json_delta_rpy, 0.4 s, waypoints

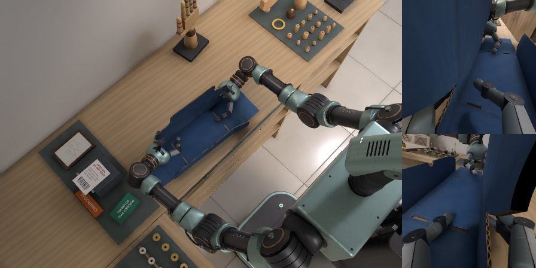R 591 -42 23, -1 91 -41, 97 11 23, 58, tips 0 -37 145, 12 38 146, -12 38 146. L 612 140 47, 21 -87 -44, -98 -19 -10, 21, tips 0 16 142, 12 -20 145, -12 -23 146. Base. Camera 158 432 1402, 27 -26 -93, -71 -71 -1

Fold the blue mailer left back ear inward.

{"right": {"position": {"x": -3.1, "y": -1.1, "z": -16.3}, "rotation": {"roll": -1.3, "pitch": -1.0, "yaw": 0.3}, "grip": 0.56, "thumb": {"thumb_x": 0.0, "thumb_y": -12.9, "thumb_z": 1.2}, "index": {"index_x": 0.0, "index_y": 0.4, "index_z": 0.0}, "middle": {"middle_x": 0.0, "middle_y": -0.2, "middle_z": 0.4}}, "left": {"position": {"x": -1.4, "y": 7.1, "z": -2.0}, "rotation": {"roll": 0.5, "pitch": 0.1, "yaw": -0.4}, "grip": 0.12, "thumb": {"thumb_x": 0.0, "thumb_y": -1.8, "thumb_z": 0.8}, "index": {"index_x": 0.0, "index_y": 5.0, "index_z": -0.5}, "middle": {"middle_x": 0.0, "middle_y": 7.1, "middle_z": -1.6}}}
